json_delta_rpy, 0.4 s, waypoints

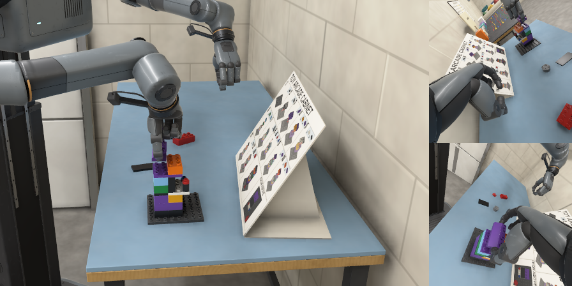R 445 -80 162, 1 2 -100, -32 95 1, 35, tips 18 14 117, 27 86 119, 6 45 64, -14 43 56. L 417 330 191, 0 1 -100, -64 77 0, 7, tips 17 -30 107, 25 -63 108, 6 -44 75, -13 -40 67. Base. Camera 954 -977 617, -36 85 -39, 92 40 2

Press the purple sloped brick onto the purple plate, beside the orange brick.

{"right": {"position": {"x": 0.7, "y": -1.7, "z": -11.5}, "rotation": {"roll": -0.5, "pitch": -0.2, "yaw": 3.0}, "grip": 0.21, "thumb": {"thumb_x": 4.7, "thumb_y": 29.0, "thumb_z": -10.3}, "index": {"index_x": -3.0, "index_y": -36.4, "index_z": -11.6}, "middle": {"middle_x": 0.0, "middle_y": 0.1, "middle_z": 0.0}, "ring": {"ring_x": 0.1, "ring_y": 0.0, "ring_z": -0.1}}, "left": {"position": {"x": -0.2, "y": -0.4, "z": 0.1}, "rotation": {"roll": 0.1, "pitch": 0.2, "yaw": 0.1}, "thumb": {"thumb_x": 0.0, "thumb_y": -0.5, "thumb_z": 0.0}, "index": {"index_x": -0.2, "index_y": 0.8, "index_z": 0.2}, "middle": {"middle_x": 0.0, "middle_y": 0.0, "middle_z": 0.1}, "ring": {"ring_x": -0.1, "ring_y": -0.2, "ring_z": -0.3}}}
